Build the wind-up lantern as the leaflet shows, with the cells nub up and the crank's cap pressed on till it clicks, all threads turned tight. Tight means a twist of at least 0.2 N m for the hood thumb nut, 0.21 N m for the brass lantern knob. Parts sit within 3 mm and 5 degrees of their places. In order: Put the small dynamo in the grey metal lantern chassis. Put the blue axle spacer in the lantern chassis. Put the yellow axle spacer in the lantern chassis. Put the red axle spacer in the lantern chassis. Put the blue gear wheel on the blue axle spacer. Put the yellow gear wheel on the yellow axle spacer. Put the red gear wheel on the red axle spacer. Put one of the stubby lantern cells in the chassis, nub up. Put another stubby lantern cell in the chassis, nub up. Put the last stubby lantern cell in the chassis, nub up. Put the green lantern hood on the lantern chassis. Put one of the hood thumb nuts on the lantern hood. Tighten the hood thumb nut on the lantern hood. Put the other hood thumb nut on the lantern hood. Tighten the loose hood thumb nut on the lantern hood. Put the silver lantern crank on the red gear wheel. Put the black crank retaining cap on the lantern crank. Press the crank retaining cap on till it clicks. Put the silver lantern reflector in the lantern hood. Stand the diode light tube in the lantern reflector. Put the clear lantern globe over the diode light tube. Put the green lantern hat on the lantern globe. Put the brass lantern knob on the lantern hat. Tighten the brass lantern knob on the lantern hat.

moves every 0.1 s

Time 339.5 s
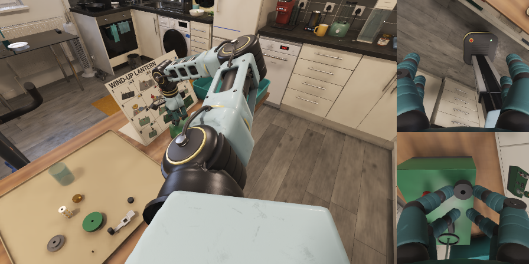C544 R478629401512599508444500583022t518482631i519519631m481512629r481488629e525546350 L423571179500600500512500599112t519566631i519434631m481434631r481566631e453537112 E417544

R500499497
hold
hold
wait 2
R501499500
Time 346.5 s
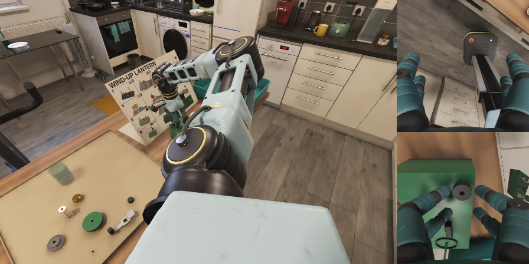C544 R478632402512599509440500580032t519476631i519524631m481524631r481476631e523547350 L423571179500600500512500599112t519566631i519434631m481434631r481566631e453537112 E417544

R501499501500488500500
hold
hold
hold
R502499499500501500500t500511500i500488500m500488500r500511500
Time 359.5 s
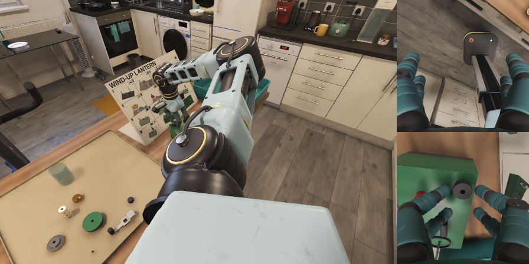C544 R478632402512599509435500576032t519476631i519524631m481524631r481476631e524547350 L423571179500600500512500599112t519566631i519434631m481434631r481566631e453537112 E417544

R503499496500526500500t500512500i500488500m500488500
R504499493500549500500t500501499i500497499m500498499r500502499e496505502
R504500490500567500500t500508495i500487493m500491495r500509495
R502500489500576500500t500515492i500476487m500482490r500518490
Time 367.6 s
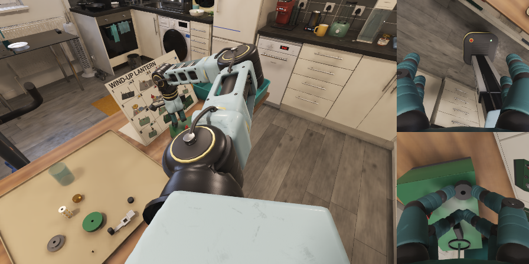C544 R478632400514599506463500593017t519484630i519517631m481505626r481495626e524551350 L423571179500600500512500599112t519566631i519434631m481434631r481566631e453537112 E417544

R500499491500559500500
R499498490500567500500
R497499490500569500500e495504502
R496499491500570500500e498506501
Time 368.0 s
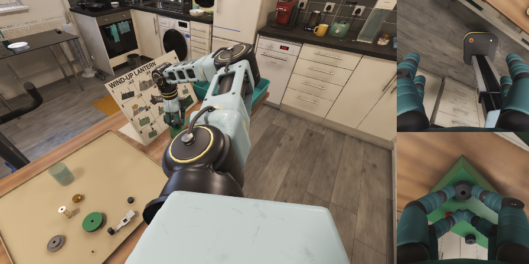C544 R478632398515599496529500596017t519484630i519517631m481505626r481495626e522551351 L423571179500600500512500599112t519566631i519434631m481434631r481566631e453537112 E417544

R494499492500570500500e498505501
R492498493500570500500
R491499494499570500500
R490499496500571501500
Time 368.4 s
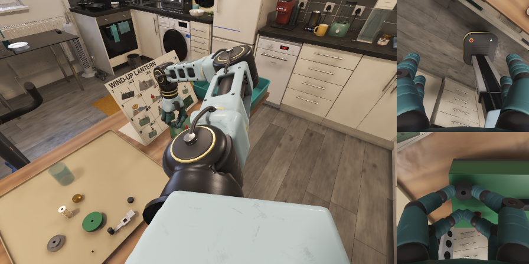C544 R476632395509599488582499557017t519484630i519517631m481505626r481495626e522552351 L423571179500600500512500599112t519566631i519434631m481434631r481566631e453537112 E417544

R490499498500571501500
R490498500500570501500t499530484
R490498502500570501500e507499498
R491499504500569501500e508498497
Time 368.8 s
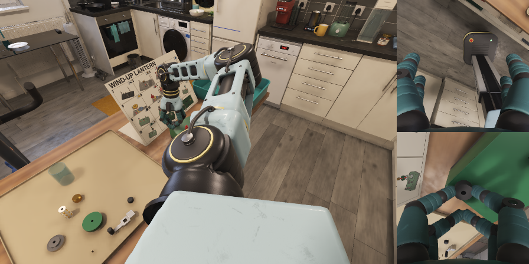C544 R473632395496599485596500474017t518485630i519518631m481505626r481495626e523550351 L423571179500600500512500599112t519566631i519434631m481434631r481566631e453537112 E417544

R492499505500565500500e508500497
R493498505500561501500e506496498
R494498506500557501500e506497498
R496499507500555501500
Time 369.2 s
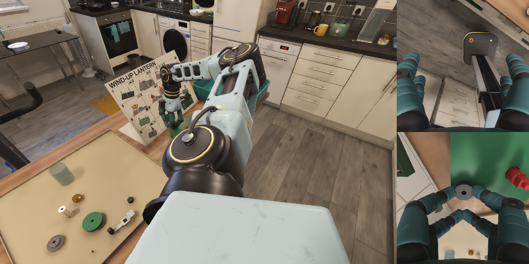C544 R470632397488599491557499418017t518485630i519518631m481505626r481495626e525550350 L423571179500600500512500599112t519566631i519434631m481434631r481566631e453537112 E417544

R497499507500554501500
R498499507500551500500
R498498505500538500500
hold
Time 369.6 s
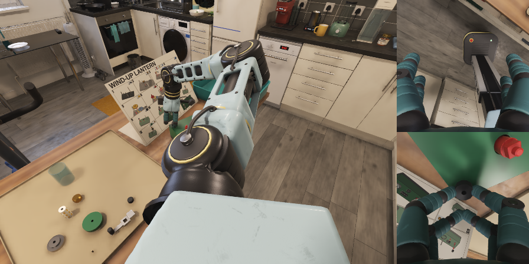C544 R470633399485599498504499400017t518485630i519518631m481505626r481495626e526548349 L423571179500600500512500599112t519566631i519434631m481434631r481566631e453537112 E417544

hold
Rt501529484i500456468
hold
hold
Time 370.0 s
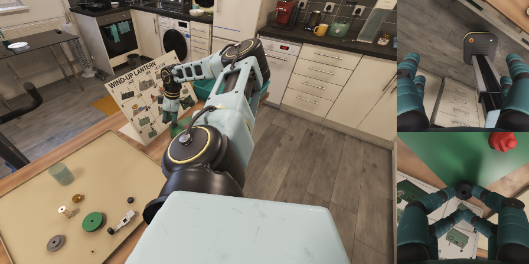C544 R470632399485599499497499400017t518485630i519518631m481505626r481495626e526548349 L423571179500600500512500599112t519566631i519434631m481434631r481566631e453537112 E417544

R500499502501516500500
R501499504501532500500
R502499506501546500500
R502499506501548500500e500494499
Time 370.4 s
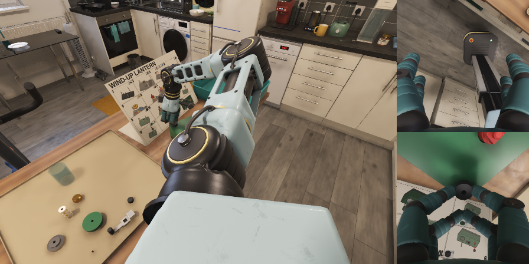C544 R470633401486599504471500404017t519485630i519518631m481505626r481495626e527546349 L423571179500600500512500599112t519566631i519434631m481434631r481566631e453537112 E417544

R502498504500536500500e501498499
R501498502500521500500
hold
hold
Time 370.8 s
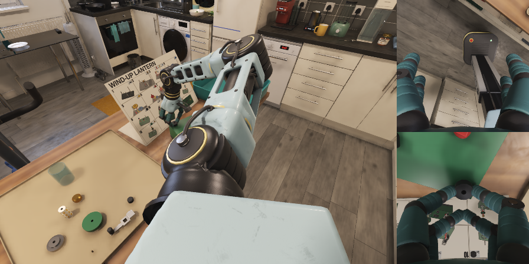C544 R471632402488599508442500418017t519485630i519518631m481505626r481495626e527545349 L423571179500600500512500599112t519566631i519434631m481434631r481566631e453537112 E417544

hold
hold
R501499501501512500500
R502499502501524500500
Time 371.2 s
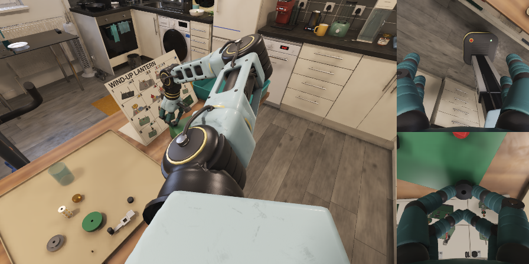C544 R471632402488599508441500419017t519485630i519518631m481505626r481495626e527545349 L423571179500600500512500599112t519566631i519434631m481434631r481566631e453537112 E417544

R503499503501535500500
R504499503500537500500
R503499502500528500500
hold
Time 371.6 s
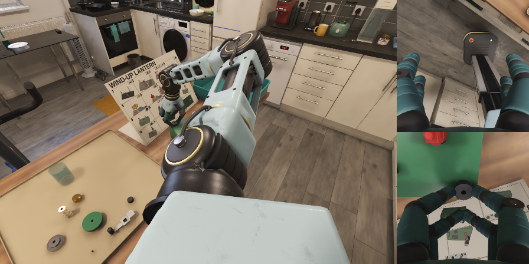C544 R472632403492599512415500447017t519485630i519518631m481505626r481495626e526544349 L423571179500600500512500599112t519566631i519434631m481434631r481566631e453537112 E417544

hold
Rt500529485i501456468
hold
hold
R501499501500508500500
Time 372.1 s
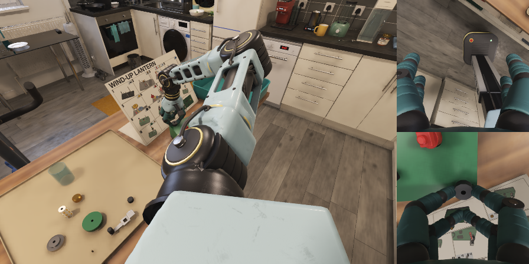C544 R472632403493599513413500451017t518484631i519517631m481505626r481495626e526544349 L423571179500600500512500599112t519566631i519434631m481434631r481566631e453537112 E417544

R502499501500514500500
R502499501500514500500t500529484i501456467
hold
hold
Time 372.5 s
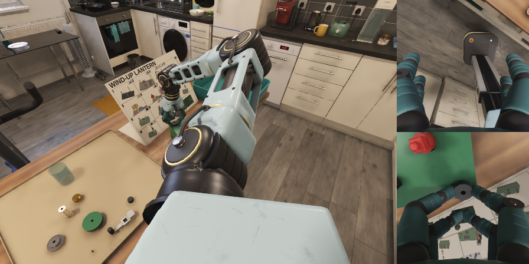C544 R473632403494599514407500462017t517484631i519517631m481505626r481495626e526543349 L423571179500600500512500599112t519566631i519434631m481434631r481566631e453537112 E417544

hold
hold
R501500500500500500500
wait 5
Rm500473479r500526480
Rm500474480
Rt501528485i500458469m500476481r500524481
Rt501514494i500477489m500489492r500511492
Rt500499500i500501500m500504500r500496500
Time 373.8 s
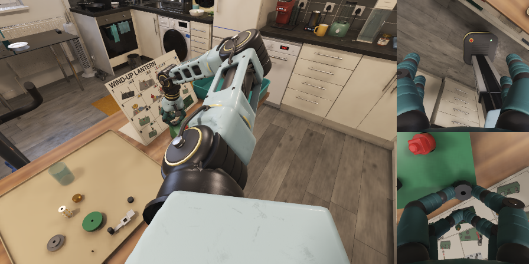C544 R473632403494599513407500463018t517483631i519518631m481506626r481495625e526543349 L423571179500600500512500599112t519566631i519434631m481434631r481566631e453537112 E417544

Rt500498500i500502500m500506500r500494500
Rt500496500i500504500m500508501r500492501
R501500499t501494500i500506500m500512503r500489503
Ri500506500m500512504r500488504
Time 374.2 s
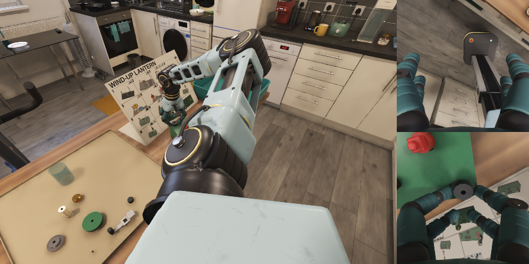C544 R473632403494599513407500463029t518478631i519523631m481515627r481485627e526543349 L423571179500600500512500599112t519566631i519434631m481434631r481566631e453537112 E417544

Rt501497500i500502500m500510504r500490504
Rt501498500m500508503r500492503
R501493498t501487500i500511500m500517502r500483502
R500484497501498500500t500476500i500524500m500527501r500473501
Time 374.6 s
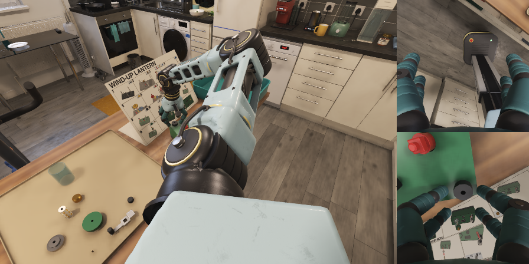C544 R473632403495599513407500463044t519469631i519529631m481530631r481471631e526543349 L423571179500600500512500599112t519566631i519434631m481434631r481566631e453537112 E417544

R499479488501490501500t500470500i500531500m500532500r500468500
R498480474501478501500
R496485457501463501500m500513499
R494489444502451501500m500504499e527488483
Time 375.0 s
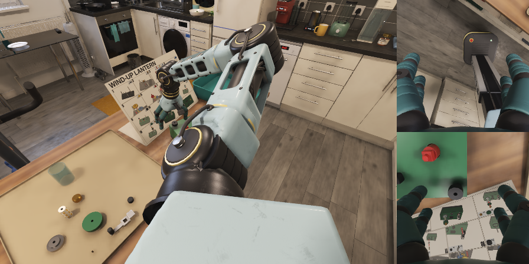C544 R472626395490599513419500441096t519444631i519556631m481556631r481444631e531539346 L423571179500600500512500599112t519566631i519434631m481434631r481566631e453537112 E417544

R491492436502444502500m500501500
R489494431501440502500
R488496430500439503500
R487497430500438503500e516500489
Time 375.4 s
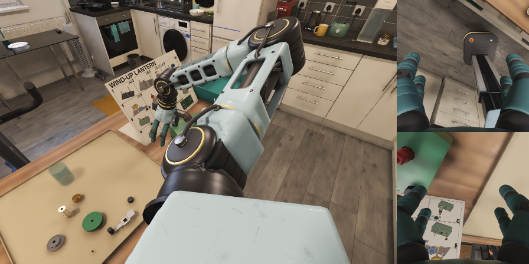C544 R468624374482598506472501404097t519443631i519557631m481557631r481443631e538536341 L423571179500600500512500599112t519566631i519434631m481434631r481566631e453537112 E417544

R487498430499438503500e512504493
R486499431499438503500e506508498
R486500432498438502500
R486501433498438502500
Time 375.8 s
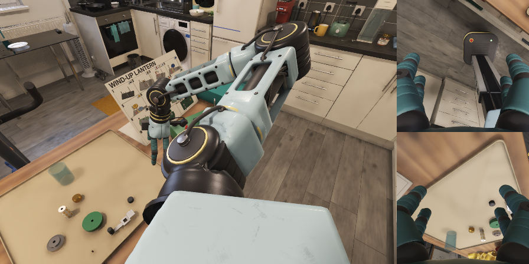C544 R463624352480598492538501408097t519443631i519557631m481557631r481443631e541537339 L423571179500600500512500599112t519566631i519434631m481434631r481566631e453537112 E417544

R485501435498438502500
R485502436497438502500e482514516
R484503438497438502500
R483505440497438502500
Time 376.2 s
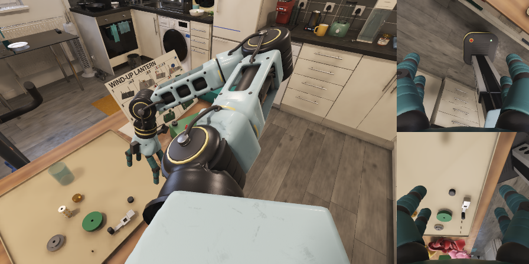C544 R458625332489597479588500453097t519443631i519557631m481557631r481443631e536540344 L423571179500600500512500599112t519566631i519434631m481434631r481566631e453537112 E417544

R481507442497439501500
R479509444497439501500
R478512446497439500500
R476515448497439500500
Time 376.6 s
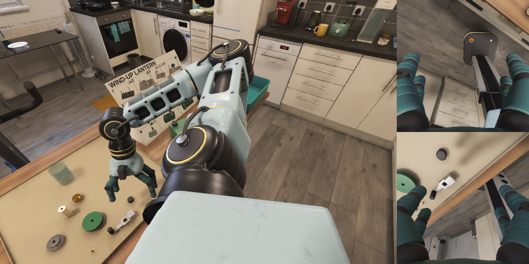C544 R453627316503597474599499511097t519443631i519557631m481557631r481443631e519549352 L423571179500600500512500599112t519566631i519434631m481434631r481566631e453537112 E417544

R475520452497443500500
R476526458497449499500
R480528468498462500500
R487527480499475500500e459523494
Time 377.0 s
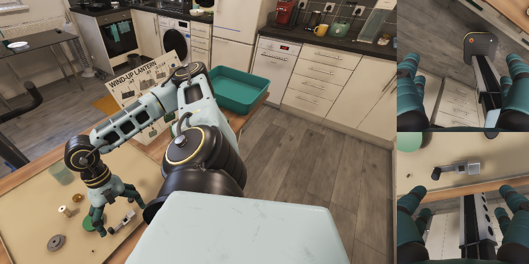C544 R445636302520595478574499567097t519443631i519557631m481557631r481443631e497562354 L423571179500600500512500599112t519566631i519434631m481434631r481566631e454537112 E417544

R494521490500487501500
R498512496
hold
hold
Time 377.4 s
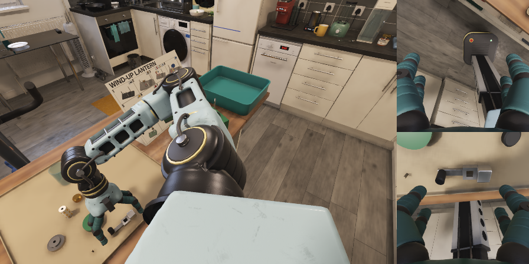C544 R443641300522595480569500573097t519443631i519557631m481557631r481443631e491565353 L424571179500600500512500599112t519566631i519434631m481434631r481566631e453537112 E417544

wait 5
R501500500
hold
hold
hold
R502509501
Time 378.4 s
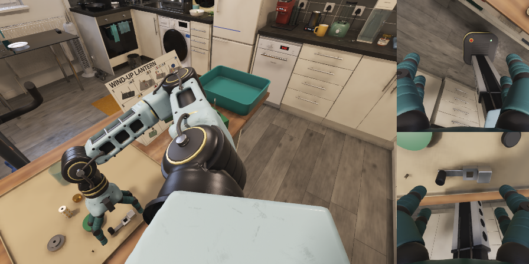C544 R443641300521596480569500572097t519443631i519557631m481557631r481443631e491565353 L423571179500600500512500599112t519566631i519434631m481434631r481566631e453537112 E417544

R503518501500500499500
R503524501
R502522500
R501515500
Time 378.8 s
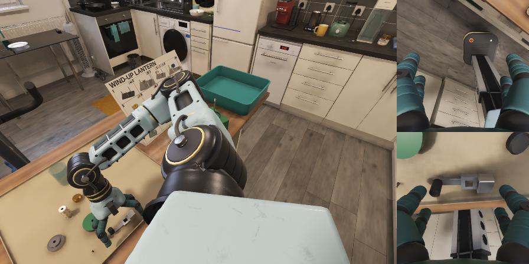C544 R444648301523595479569499573097t519443631i519557631m481557631r481443631e490567352 L423571179500600500512500599112t519566631i519434631m481434631r481566631e453537112 E417544

R501508500
hold
Rt500505500i500495500m500496500r500506500
hold
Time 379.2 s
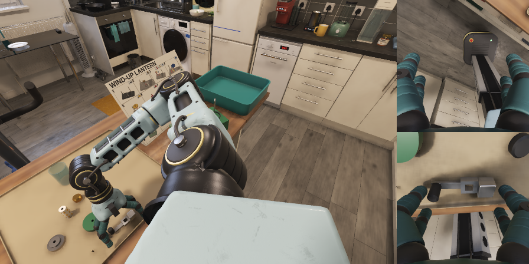C544 R444649301522595480569499573093t519446631i519555631m481555631r481445631e490568352 L423571179500600500512500599112t519566631i519434631m481434631r481566631e453537112 E417544

Rt500505500m500496500r500506500
Rt500505500i500496500m500496500r500506500
Rt500505500i500495500m500496500r500506500
Rt500505500m500495500r500506500
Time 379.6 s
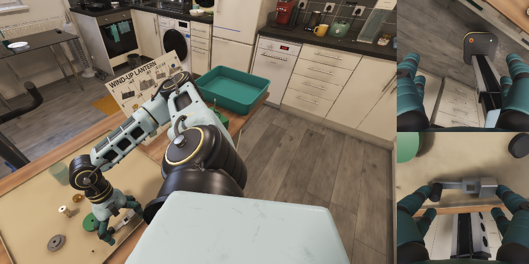C544 R444649301522595480569499572083t519451631i519551631m481551631r481452631e490568352 L423571179500600500512500599112t519566631i519434631m481434631r481566631e453537112 E417544

Rt500499500i500501500m500495500r500506500
Rt500499500m500495500r500506500
Rm500495500r500506500
Rm500495500r500506500
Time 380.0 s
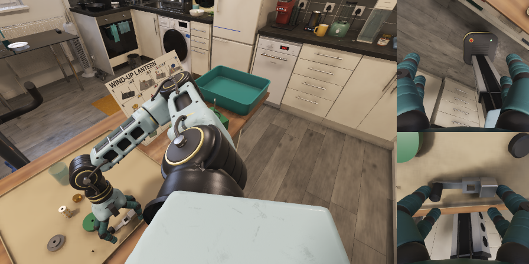C544 R444649301522595480569499572086t519450631i519552631m481545631r481459631e490568352 L423571179500600500512500599112t519566631i519434631m481434631r481566631e453537112 E417544

Rm500495500r500505500
Rm500495500r500505500
Rm500495500r500505500
Rm500495500r500505500
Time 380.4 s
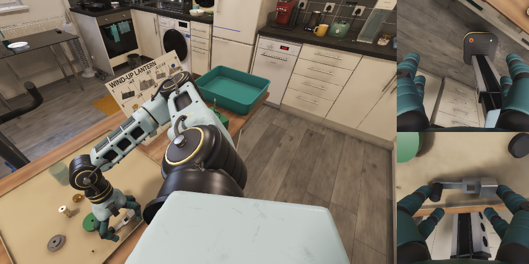C544 R444649301522595480569499572086t519450631i519552631m481540631r481464631e490568352 L423571179500600500512500599112t519566631i519434631m481434631r481566631e453537112 E417544

Rm500495500r500505500
Rm500495500r500505500
Rm500495500r500505500
Rm500495500r500505500
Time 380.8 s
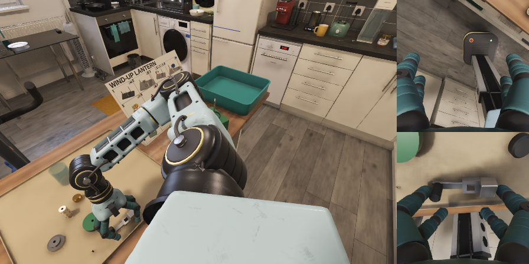C544 R444649301522595480569499572086t519450631i519552631m481534631r481470631e490568352 L423571179500600500512500599112t519566631i519434631m481434631r481566631e453537112 E417544

Rm500495500r500505500
Rm500495500r500505500
Rm500495500r500505500
Rm500495500r500505500
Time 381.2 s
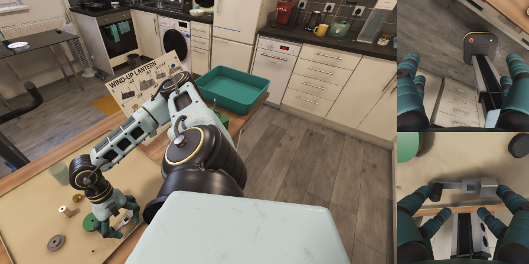C544 R444649301522595480569499572086t519450631i519552631m481529631r481475631e490568352 L423571179500600500512500599112t519566631i519434631m481434631r481566631e453537112 E417544

Rm500495500r500505500
Rm500494500r500505500
Rm500494500r500505500
Rm500494500r500505500
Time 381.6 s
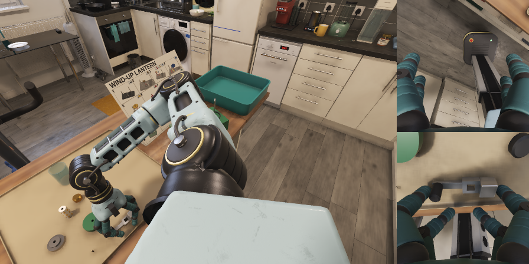C544 R444649301522595480569499572086t519450631i519552631m481523631r481480631e490568352 L423571179500600500512500599112t519566631i519434631m481434631r481566631e453537112 E417544

Rm500494500r500505500
Rm500494500r500504500
Rm500494500r500504500
Rm500494500r500504500
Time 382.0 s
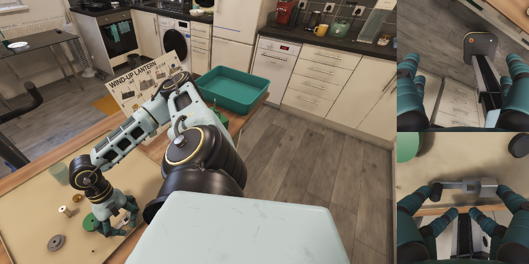C544 R444649301522595480569499572086t519450631i519552631m481516631r481485631e490568352 L423571179500600500512500599112t519566631i519434631m481434631r481566631e453537112 E417544

Rm500494500r500504500
Rm500494500r500504500
Rm500494500r500504500
Rm500494500r500504500
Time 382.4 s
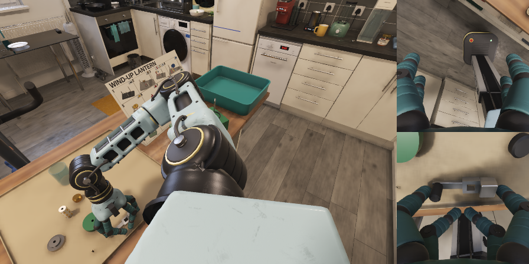C544 R444649301522595480569499572086t519450631i519552631m481509631r481490631e490568352 L423571179500600500512500599112t519566631i519434631m481434631r481566631e453537112 E417544

Rm500494500r500505500
hold
Rt500504501i500495501m500496498r500503499
Rt500510501i500486501m500488494r500511495
Rt500500499i500500499m500498499r500504500
Rt500504500i500493501m500492497r500508497
Rt500510500i500484501m500485492r500515493
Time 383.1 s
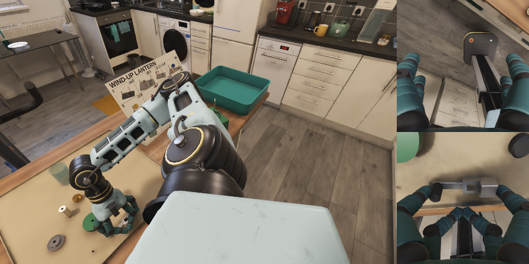C544 R444649301522595480569499572082t519452631i519550631m481505632r481493632e490568352 L423571179500600500512500599112t519566631i519434631m481434631r481566631e453537112 E417544

Rt500515500i500477500m500479488r500520488
Rr500519489
Rt500515499i500477499m500478488r500520489
Rr500520489
Rt500514500
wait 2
